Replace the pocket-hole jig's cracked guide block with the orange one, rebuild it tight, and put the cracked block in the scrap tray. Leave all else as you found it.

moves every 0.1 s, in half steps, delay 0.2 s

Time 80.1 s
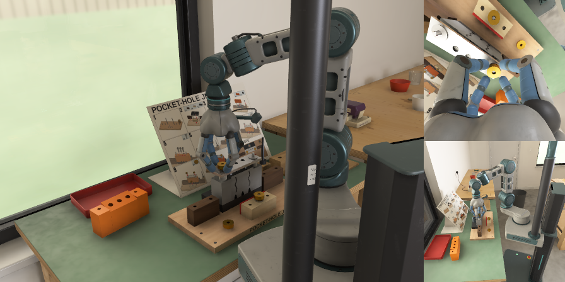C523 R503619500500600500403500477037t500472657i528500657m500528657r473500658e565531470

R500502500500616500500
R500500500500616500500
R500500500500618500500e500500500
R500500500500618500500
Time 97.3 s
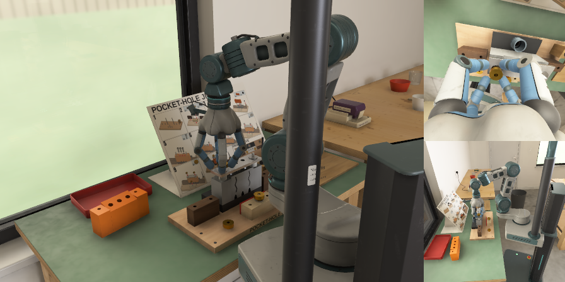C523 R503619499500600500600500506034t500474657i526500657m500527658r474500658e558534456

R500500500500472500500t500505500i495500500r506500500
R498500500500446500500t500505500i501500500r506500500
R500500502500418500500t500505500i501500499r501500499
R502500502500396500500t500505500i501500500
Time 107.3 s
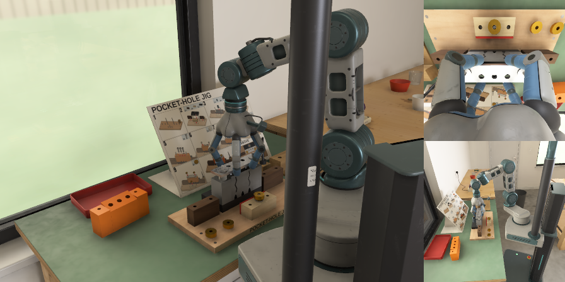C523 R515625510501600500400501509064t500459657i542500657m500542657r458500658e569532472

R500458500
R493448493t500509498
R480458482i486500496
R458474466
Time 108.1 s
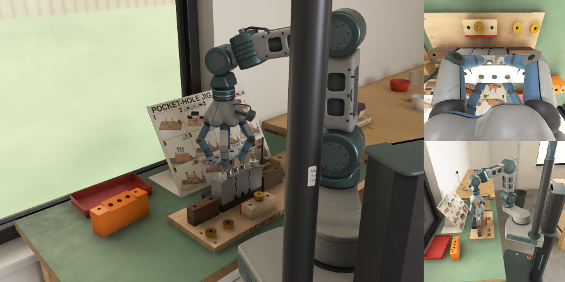C523 R503615500501600500400501509063t500460657i541500657m500541657r459500657e566532471

R425506432
R434516440
R452526457
R472540475
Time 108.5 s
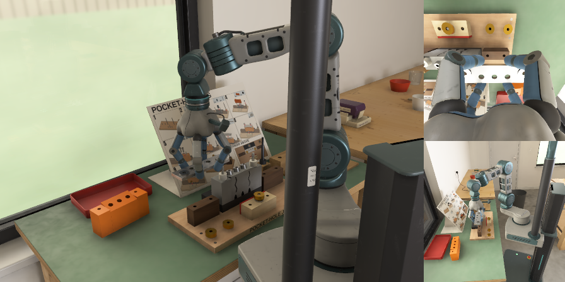C523 R487616486501600500400501509063t500460657i541500657m500541657r459500657e555533472

R488558490
R497568496
R500566500
R502558502
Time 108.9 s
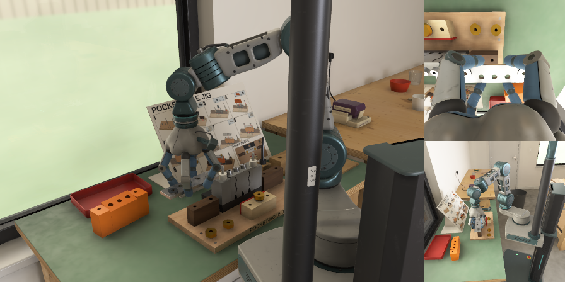C523 R483628482501600500400501509063t500460657i541500657m500541657r459500657e547534472

R502548502
R502534500
R500520500
R500508500
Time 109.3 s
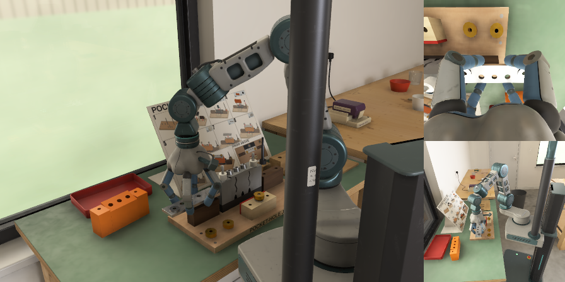C523 R483639482501600500400501509063t500460657i541500657m500541657r459500657e543535473

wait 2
Rt500507498i489500497m500489497r512500497
Rt500502499i496500499m500496499r504500499
R500496500t500499500i501500500m500501500r499500500
R500492500t500497500i503500500m500503500r497500500
R500476500t500495500i505500500m500505500r495500500
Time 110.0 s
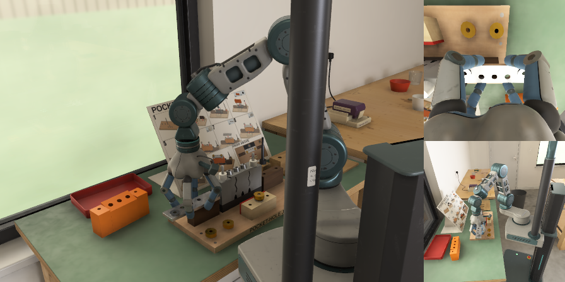C523 R483640482501600500400501509064t500459657i541500657m500542657r458500657e542535473

R504458501t500493500i507500500m500507500r493500500
R515448511t500494500i506500500
R530448526500502500500m500503500r497500500
R550452545i501500500
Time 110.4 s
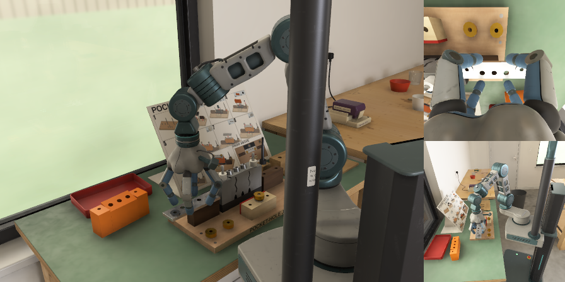C523 R484634483500600500400500509076t500453657i547500657m500547657r452500657e547534473

R567460558500500500500
R575472566
R577480568
R577488568
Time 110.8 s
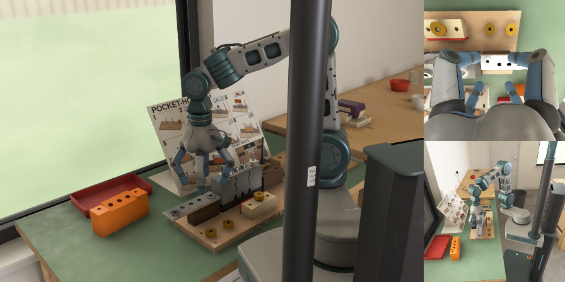C523 R497624495499600500400499509080t500450657i549500657m500549657r451500657e561532472

R575494564
R560498553
R542500536
R522500518
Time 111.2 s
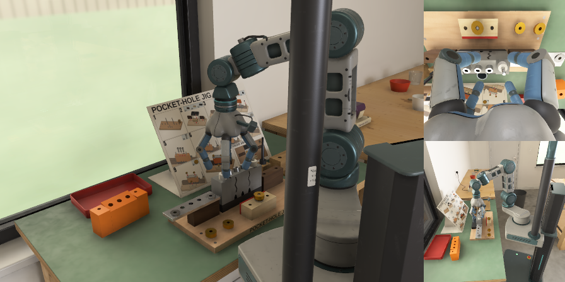C523 R511622507500600499400500509080t500450657i549500657m500549657r451500657e569532471

hold
hold
R498500500
hold
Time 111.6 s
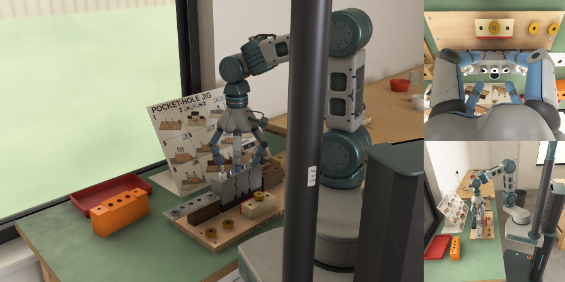C523 R515622510500600500400500509080t500450657i549500657m500549657r451500657e571532471

hold
hold
R498528502
R496558503502500502500
R496568503
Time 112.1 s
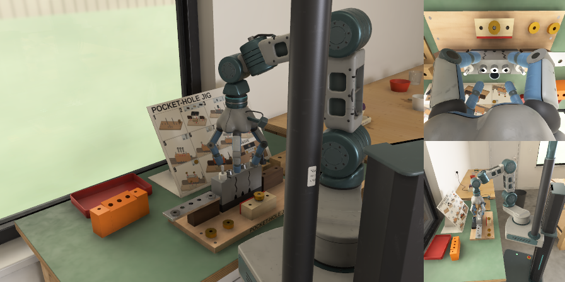C523 R515622510500600500400500509080t500450657i549500657m500549657r451500657e570532472

R500562500
R502544500
R500526500
R500510500
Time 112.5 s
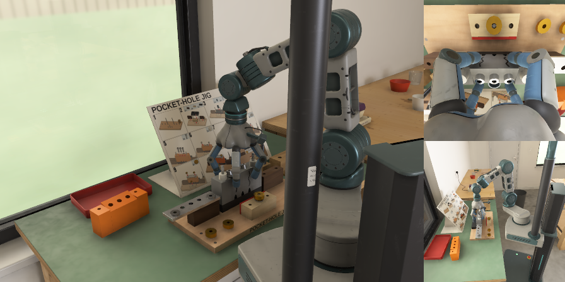C523 R515636510500600500400500509080t500450657i549500657m500549657r451500657e565533475

hold
hold
Rt500504500i495500500m500495500r505500500
hold
Rt500504500
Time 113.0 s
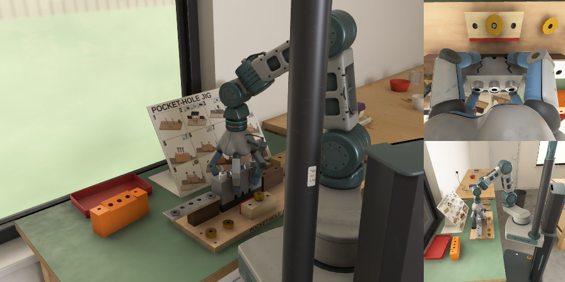C523 R515638511499600501400499509079t500451657i548500657m500549657r451500657e564533475

Rt500504500i496500500m500495500r505500500
Rt500504500i496500500m500495500r505500500
Rt500504500i501500500r505500500
R500500500t500499500i501500500m500499500r499500500
Rt500504499i491500498m500492498r508500498
